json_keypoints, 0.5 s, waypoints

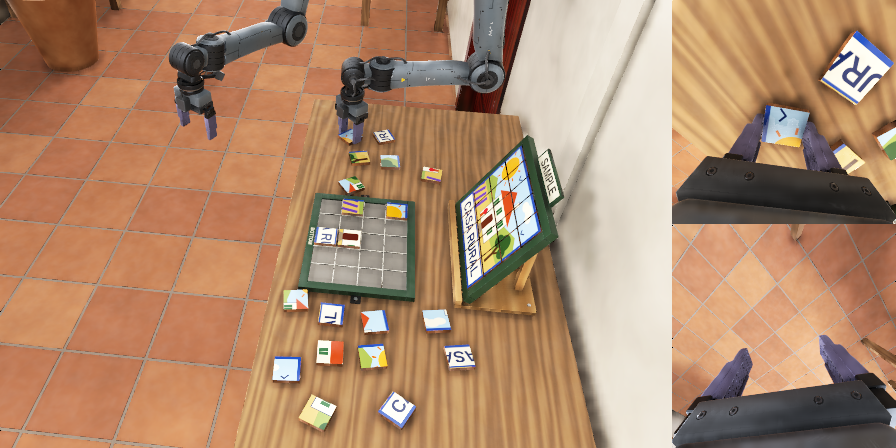R 540 -293 945, 0 0 -100, 0 100 0, 94. L 200 -6 858, 0 0 -100, 25 97 0, 54. Base. Camera 1393 754 1873, -59 -39 -71, -58 81 3
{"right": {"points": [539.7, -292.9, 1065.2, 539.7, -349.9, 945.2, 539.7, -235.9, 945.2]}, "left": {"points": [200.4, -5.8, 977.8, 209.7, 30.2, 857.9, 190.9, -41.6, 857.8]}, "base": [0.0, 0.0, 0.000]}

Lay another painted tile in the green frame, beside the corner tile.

{"right": {"points": [539.6, -293.1, 1065.8, 539.6, -350.2, 945.9, 539.5, -236.2, 945.8]}, "left": {"points": [205.0, 0.6, 999.0, 213.2, 31.6, 879.0, 196.8, -30.6, 879.1]}, "base": [-0.2, -0.1, 0.000]}
